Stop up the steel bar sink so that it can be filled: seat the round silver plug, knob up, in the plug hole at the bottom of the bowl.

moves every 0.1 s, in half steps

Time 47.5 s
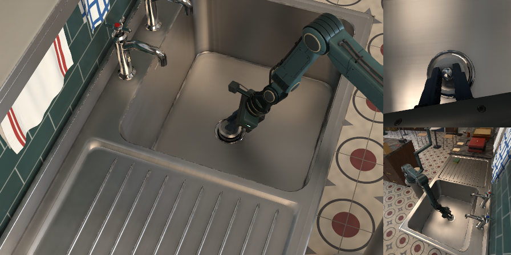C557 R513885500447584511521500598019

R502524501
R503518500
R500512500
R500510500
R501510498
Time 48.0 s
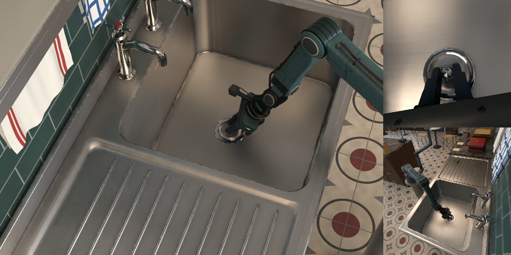C557 R513888500447584511521500598019

R503512500
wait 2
R503508500
R500504500500502497510
R500502500500502497509
hold
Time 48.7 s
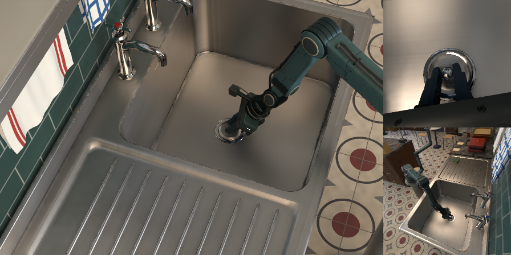C557 R513888500447584511521500598020

hold
R501498498
R506486499
R511472499500500500518
R517454498
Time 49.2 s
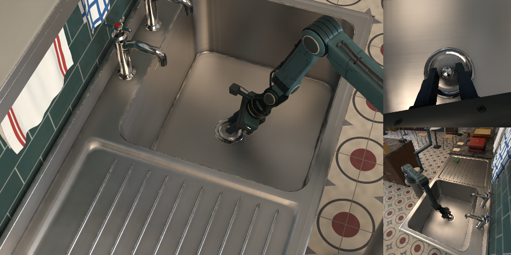C557 R514886500448584512522500598028

R522438495
R525420494
R528406494
R526396493
R525394494
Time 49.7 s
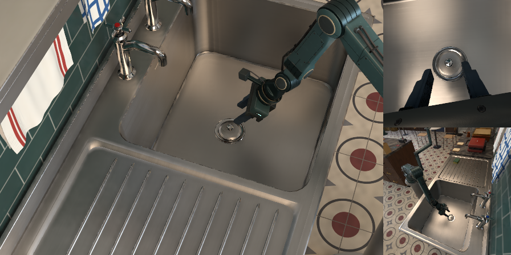C557 R520866499448584512522500598046

R522394495
R521396496
R519394495
R519396495
R519394495
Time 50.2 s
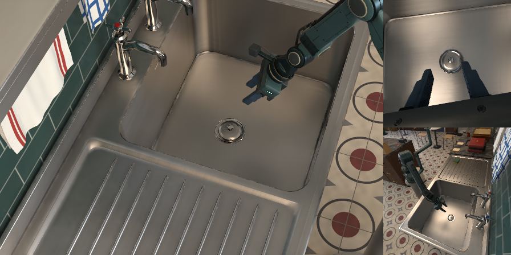C557 R526839497448584512522500598046

R518396497
R518404497
R515416497
R512434497
R510450497
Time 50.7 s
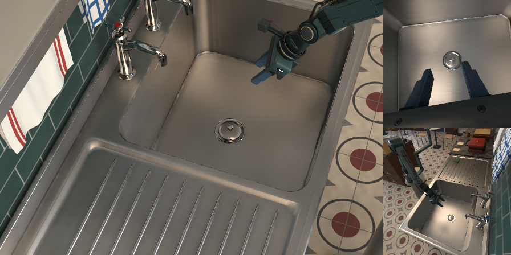C557 R530817496448584512522500598046

R506474499
hold
hold
hold
hold
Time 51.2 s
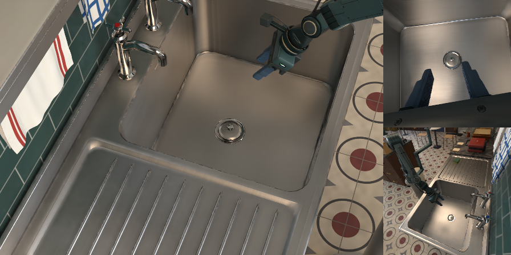C557 R531814496448584512522500598046

hold
hold
hold
hold
hold
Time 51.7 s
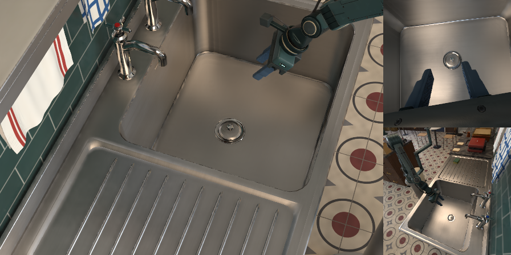C557 R531814496448584512522500598046

done
